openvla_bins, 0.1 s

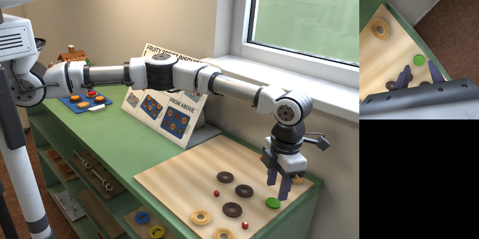R 243 171 741, 0 88 47, 23 46 -86, 46. Camera 560, 0 -89 -46

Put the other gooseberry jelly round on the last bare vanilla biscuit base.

127 135 133 128 130 129 106
